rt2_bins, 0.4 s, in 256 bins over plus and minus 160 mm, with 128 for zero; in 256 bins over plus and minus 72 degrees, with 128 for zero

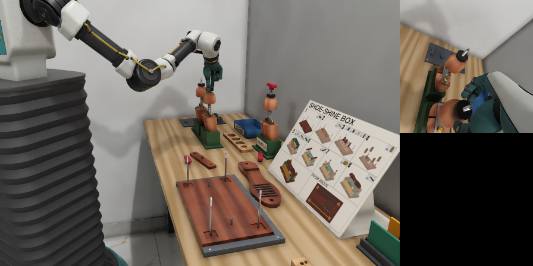R 573 -386 260, -1 -1 -100, 92 39 -1, 41, tips 15 19 124, 24 75 125, 6 75 125, -10 40 66, -21 39 60. Base. Camera -636 -1089 536, 80 50 -33, 53 -85 -1

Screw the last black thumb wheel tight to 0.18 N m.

0 129 128 128 128 127 184 145 128 128 128 128 128 128 128 128 128 128 128 128 128 128 128 128 128 128
